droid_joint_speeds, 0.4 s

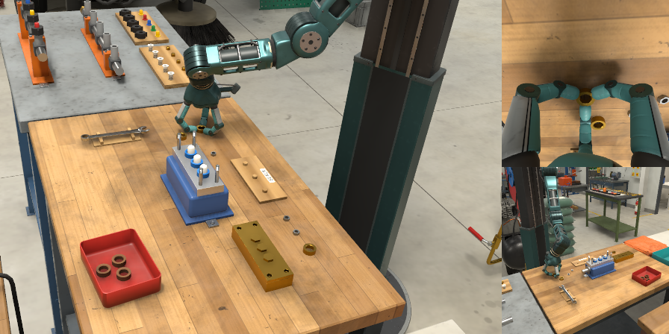R joints 47 27 54 -38 -94 -71, 316 -353 -3, 0 0 -100, 90 43 0, 21, tips 0 -19 135, 16 9 135, -16 9 135. Torso joints 837. Base. Camera 1417 469 807, -72 -43 -55, -56 82 9

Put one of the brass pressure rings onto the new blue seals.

[0.00, -0.03, 0.17, -0.01, -0.11, -0.09, 0.96, 0.000, 0.000, 0.000, 0.000, 0.000, 0.000, 0.000, 0.000, 0.000, 0.000, 0.000, 0.000, 0.000]
